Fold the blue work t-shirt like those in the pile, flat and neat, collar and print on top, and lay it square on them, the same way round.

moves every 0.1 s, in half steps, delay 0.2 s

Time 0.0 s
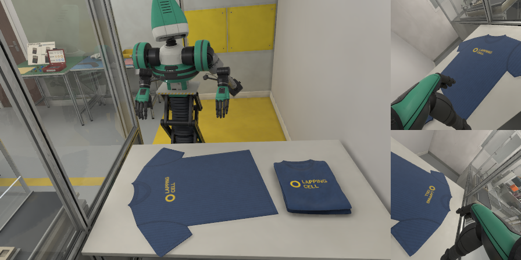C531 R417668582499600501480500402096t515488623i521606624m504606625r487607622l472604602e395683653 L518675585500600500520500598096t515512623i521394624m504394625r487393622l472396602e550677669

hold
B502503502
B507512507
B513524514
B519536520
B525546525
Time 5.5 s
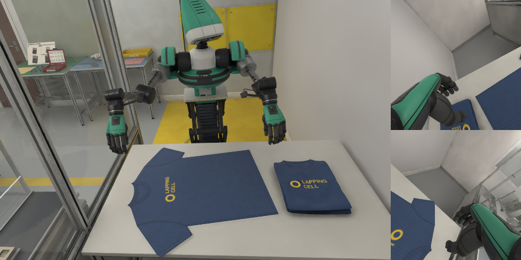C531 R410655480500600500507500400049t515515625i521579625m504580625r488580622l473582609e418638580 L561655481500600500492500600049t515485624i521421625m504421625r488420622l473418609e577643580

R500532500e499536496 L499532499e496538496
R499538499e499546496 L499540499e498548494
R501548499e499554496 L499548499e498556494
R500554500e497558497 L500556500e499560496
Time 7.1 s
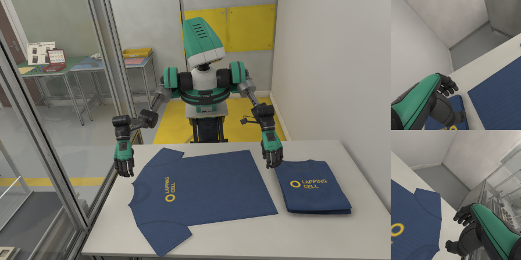C531 R410687479500600501507501400049t515515625i521579625m504580625r488580622l473582609e416676577 L561688481500600501492499600049t515485624i521421625m504421625r488420622l473418609e576680577

R500544500e495560491 L500544500e502558490
R500540500e495558491 L499542501e501556489
R500540500e495558491 L500540500e504556489
R501544501e493560493 L500544500e504558489
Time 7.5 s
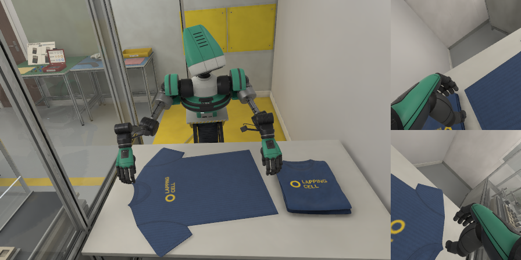C531 R410697479500600501507501400049t515515625i521579625m504580625r488580622l473582609e415688575 L561697481500600501492499600049t515485624i521421625m504421625r488420622l473418609e577692575

R500544500e495560491 L500542500e502558487
R500544500e495562491 L500544500e502560487
R499542501e494562490 L500542500e502560487
R500542503e492562491 L501542501e501560486
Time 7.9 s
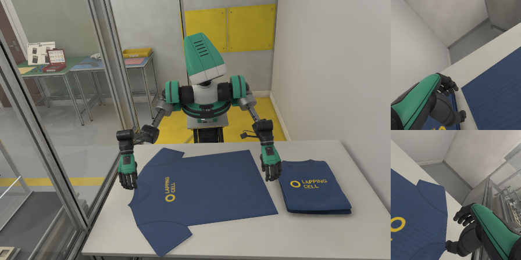C531 R410707479500600501507501400049t515515625i521579625m504580625r488580622l473582609e414703573 L561707481500600501492499600049t515485624i521421625m504421625r488420622l473418609e578708572

R500538503500498500500e492558488 L500538503e501558486
R501532501e494556487 L500532503e501554483
R500522500499500499500e492548485 L500520503e501548480
R499510501e494530490 L501510501499500499500e501530486
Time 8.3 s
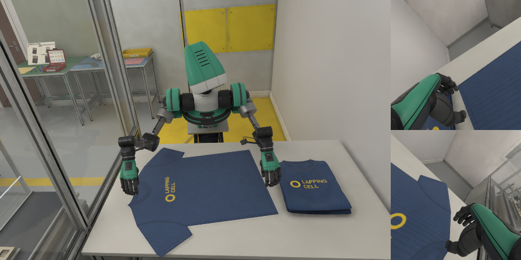C531 R410715479500600501508501400049t515515625i521579625m504580625r488580622l473582609e413713571 L561715481499600501492499600049t515485624i521421625m504421625r488420622l473418609e578717570

R500500503 L499500501e498512494
R501494504499500501500
L500500503
hold
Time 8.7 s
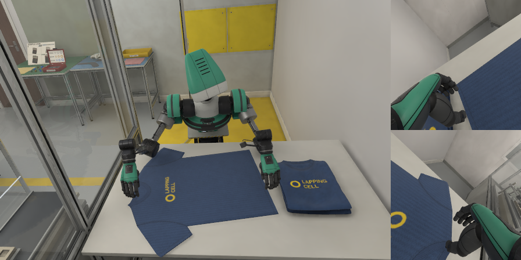C531 R410717479500600500507500400049t515515625i521579625m504580625r488580622l473582609e412719569 L561717481500600500492500600049t515485624i521421625m504421625r488420622l473418609e578723567

hold
R499504499
Le528490505
Le556474509
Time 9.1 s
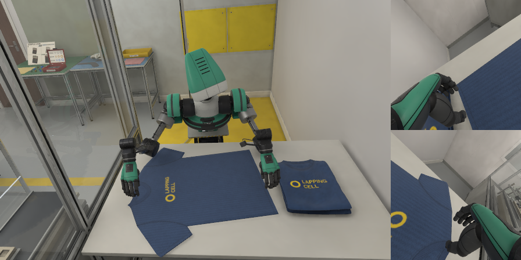C531 R410717480500600500508500400049t515515625i521579625m504580625r488580622l473582609e412719569 L561717481500600500492500600049t515485624i521421625m504421625r488420622l473418609e578723567

L503498500e569462511
L503498500499500501500e564456512
Le560454514
Le554450513
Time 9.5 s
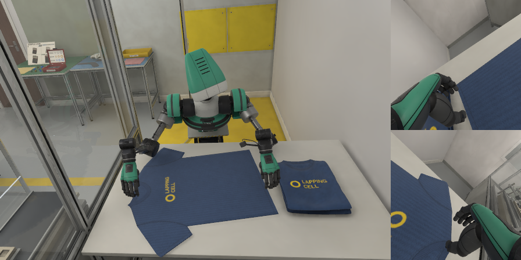C531 R410717480500600500508500400049t515515625i521579625m504580625r488580622l473582609e412719569 L561717481501600500492500600049t515485624i521421625m504421625r488420622l472418609e590716569

L500498500e549448513
L500498500e543444513
Le538444512
Le526458512
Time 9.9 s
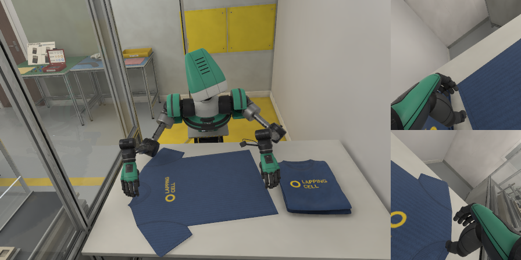C531 R410717480500600500508500400049t515515625i521579625m504580625r488580622l473582609e412719569 L561717481501600500492500600049t515485624i521421625m504421625r488420622l472418609e600706571

hold
hold
hold
hold
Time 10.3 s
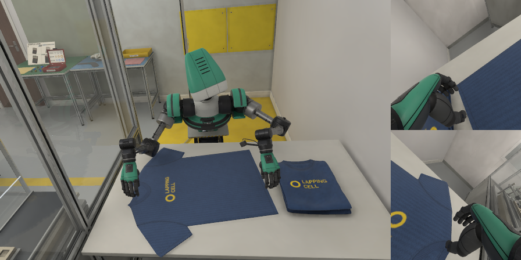C531 R410717480500600500508500400049t515515625i521579625m504580625r488580622l473582609e412719569 L561717481500600500492500600049t515485624i521421625m504421625r488420622l472418609e603700572

hold
R501498501e480492507
Re458482516
Re448474519
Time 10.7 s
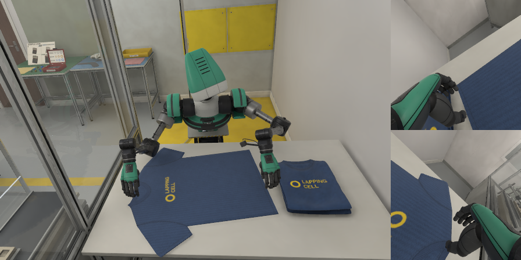C531 R410717480500600500508500400049t515515625i521579625m504580625r488580622l473582609e410719570 L561718481500600500492500600049t515485624i521421625m504421625r488420622l472418609e603700572

Re449470521
Re452468521
Re459468520
hold
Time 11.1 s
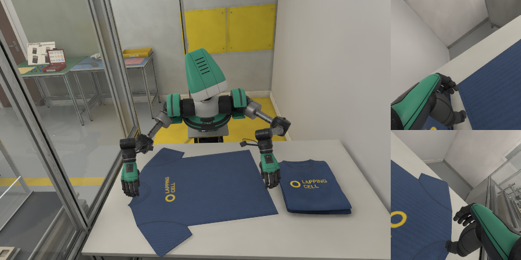C531 R410717480499600500508500400049t515515625i521579625m504580625r488580622l473582609e400713574 L561718481500600500492500600049t515485624i521421625m504421625r488420622l472418609e603700572

hold
hold
hold
hold
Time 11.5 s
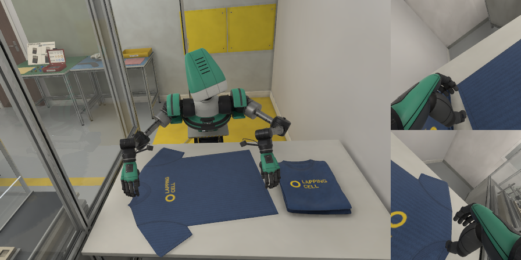C531 R410717480500600500508500400049t515515625i521579625m504580625r488580622l473582609e397711575 L561718481500600500492500600049t515485624i521421625m504421625r488420622l472418609e603700572

R500508494 L500508500
R501518489 L501518499
R503528482 L500528497
R503532479 L499530496
R501534477 L499534496
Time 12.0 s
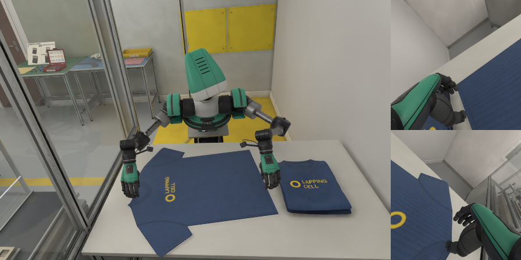C531 R410720478500600500508500400049t515515625i521579625m504580625r488580622l473582609e399711575 L561720481500600500492500600049t515485624i521421625m504421625r488420622l472418609e603702573

R502536475 L499536496
R502538475 L499538496
R502538475500500500500 L499538496
R503536476 L499536496
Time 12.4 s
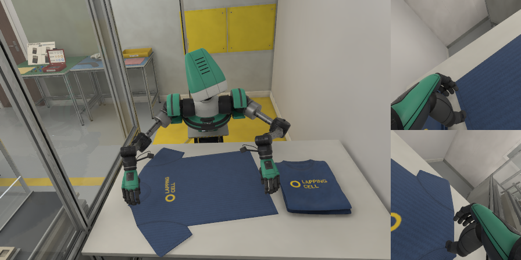C531 R411727473500600500508500400049t515515625i521579625m504580625r488580622l473582609e401713573 L561727480500600500492500600049t515485624i521421625m504421625r488420622l472418609e603705573

R504532478 L500532497
R501526480 L499528499
R501522486 L499524499
R501512492 L499512499
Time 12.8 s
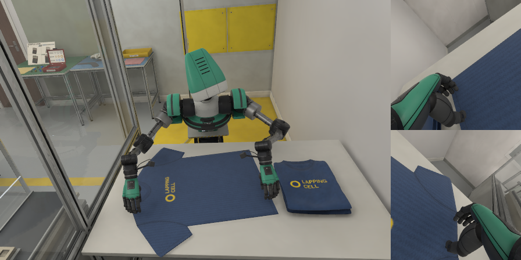C531 R411734468500600501508501400049t515515625i521579625m504580625r488580622l473582609e405713571 L560734479500600500492500600049t515485624i521421625m504421625r488420622l472418609e603707574

L500504500
R500500500
hold
hold
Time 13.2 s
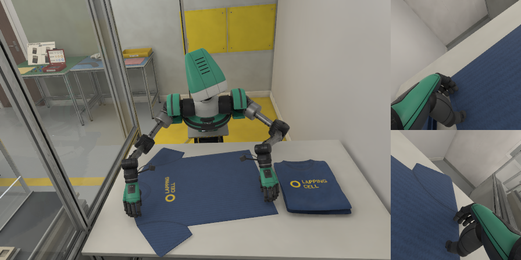C531 R411737467500600500508501400049t515515625i521579625m504580625r488580622l473582609e405713570 L560737479500600500492500600049t515485624i521421625m504421625r488420622l472418609e602708574

hold
R500504500 L500504500
R500508500 L500508500
hold
hold
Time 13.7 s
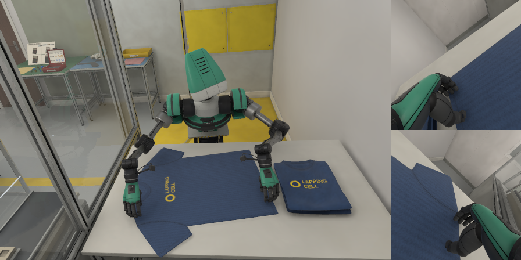C531 R411737467500600500508500400049t515515625i521579625m504580625r488580622l473582609e405714570 L560737479500600500492500600049t515485624i521421625m504421625r488420622l472418609e602708574

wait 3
R501498501 L501500501
hold
L500498503
hold
hold
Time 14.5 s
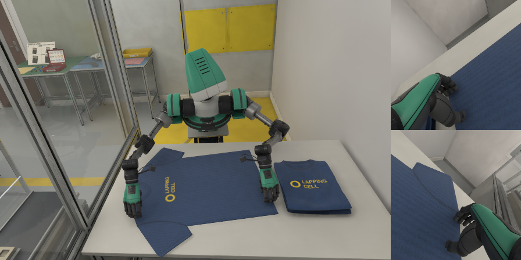C531 R411738467500600500508500400049t515515625i521579625m504580625r488580622l473582609e405714570 L560738479500600500492500600049t515485624i521421625m504421625r488420622l472418609e603708575

hold
R500502500 L500502500
R500504500 L500504500
L500504500
hold
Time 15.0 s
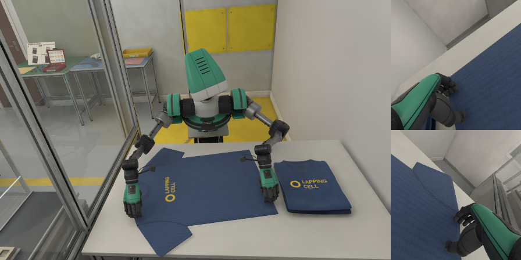C531 R411738467500600500508500400049t515515625i521579625m504580625r488580622l473582609e405714570 L560738479500600500492500600049t515485624i521421625m504421625r488420622l472418609e603709575

hold
R501502501 L501502501
R501504501 L500504500
R500504500 L500504500
hold
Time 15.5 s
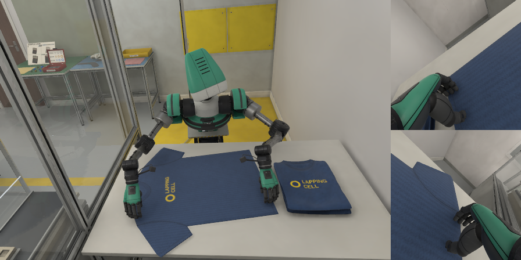C531 R411739467500600500508500400049t515515625i521579625m504580625r488580622l473582609e405715571 L560739479500600500492500600049t515485624i521421625m504421625r488420622l472418609e603709575

hold
Lm500499500
Lt500501500
hold
R499500501 L500502500
R499504501 L500504500
R500504500 L501506501m499499501
Lt499501500
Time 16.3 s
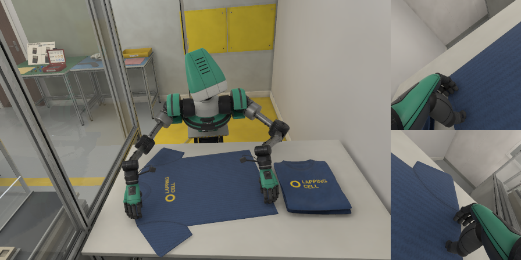C531 R411740467500600500508500400049t515515625i521579625m504580625r488580622l473582609e405715571 L560739479500600500492500600050t515486624i521421625m504421625r488420622l472418609e602709575

hold
R500500500 L500506500
Lt500501500
R500502500
R500504500
R500504500 Lm501499500
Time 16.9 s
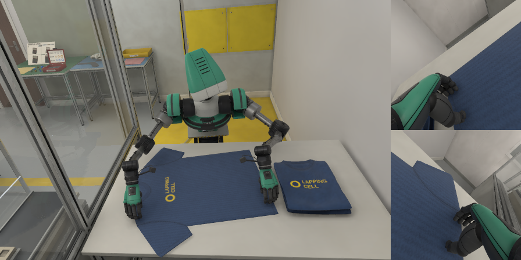C531 R411740467500600500508500400049t515515625i521579625m504580625r488580622l473582609e405715571 L560739479500600500492500600050t515486624i521421625m503421625r488420622l472418609e602709575

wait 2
R501504499 Li501499501
R501506499t500501500i500498500m500498500r500498500l500498500 Lt500499500i501502500m500501500r500502500l500502500
Rt500507499i500497500r500494500l500494500 Lt500493500i500504500r500506500l500506500
R500506500t501514498i500493500m500497500 Lt501484498i499508499m500504500
Rt501520497i500491499m500496500r500496500l500496500 Lt501480496i499510498m500506499r500504500l500504500
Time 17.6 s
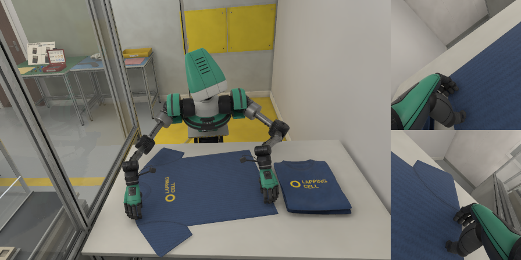C531 R411740467500600500508500400047t515515624i521578625m504578625r488578622l473579609e405715571 L560739479500600500492500600048t515484624i521422625m504421625r488423622l472421609e602709575

Rt501516497i500491499m500495499r500496500l500497500 Lt501483496i500509498m500506499r500504500l500504500
Rt500508498m500495499r500495500l500495500 Lt500494499i500505500m500505500r500505500l500505500
Rt500500501m500496500r500494500l500494500 Lt500502502i500501501r500505500l500505500
Rt500497501 Lt500505502
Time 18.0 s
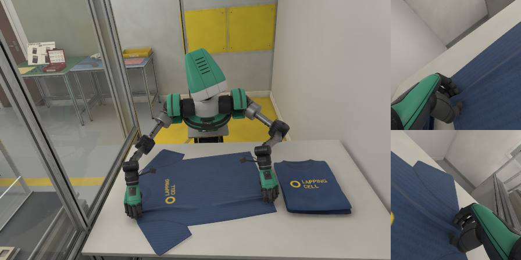C531 R411741467500600500508500400021t516534621i521569624m504573624r488571622l473574609e405715571 L560740479500600500492500600020t516465621i521432624m504428624r488429622l472427609e603709575

R500504500501500499500t499493502i500501501m500500501r500501500l500501500 Lt500507502i500498501m500499501r500499500l500499500
Rt499489502i500504501m500502501r500505500l500505500 Lt499510502i500496501m500498501r500496500l500496500
Rt499489502i500505501m500503501r500506500l500506500 Lt499510502i500495501r500495500l500495500
Rt500490501i500506500 Lt499509501i500495501m500498501
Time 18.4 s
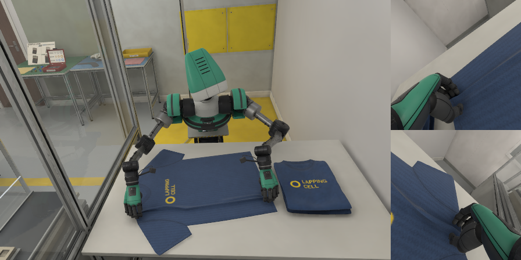C531 R411741467500600500508500400026t515528623i521568625m504571625r488570622l473572609e405715571 L560739479500600500492500600028t515472624i521431625m504429625r488430622l472428610e603709575

Rt500492501r500501500l500501500 Lt500507500i500496500m499498500
Ri500503500m499502500 Lm499498500
Rt500495501 Lt500504500i501497500
Rt500501500m499500500r500496500l500496500 Lt500497500i500502500m500501500r500505500l500505500
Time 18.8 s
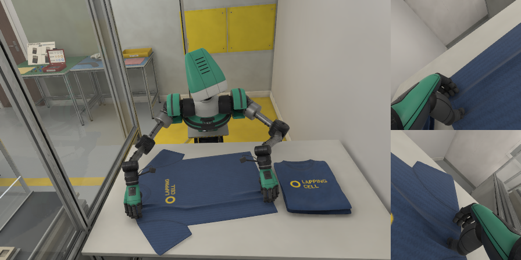C531 R411740467500600500508500400038t515520624i521574625m504573625r488574622l473576609e406715571 L560739479500600500492500600038t515480624i521427625m504427625r488426622l472425610e603709575

Rt501511499i500496500m500497500r500495500l500495500 Lt501486498i500507499m500503500r500506500l500506500
Rt502521495i500491498m501494499 Lt502476495i500512498m501506499
Rt502528492i500486497m501492498 Lt503474492i500514497m501507498r500503500
Rt502524491i500486497m500491498r500497500l500497500 Lt502481493i500512497m500507498r500504500l500503500
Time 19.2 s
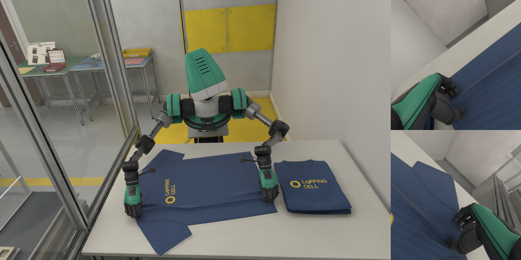C531 R411741467500600501508501400026t516529623i521570625m504571625r488569622l473571609e406715571 L560740479500600500492500600022t516468622i521433624m504430624r488432622l472430610e603709575

Rt501511496i500492498r500496500l500496500 Lt500495499i500505499m500504500r500505500l500505500
Rt500500501i500497500m500497500r500495500l500495500 Lt499504503i500501500r500504500l500505500
Rt499496503i500498501m500499501r500495500l500495500 Lt499506503m500501501r500504500l500504500
Rt499495503i500499501 Lt499506503i500500501l500503500
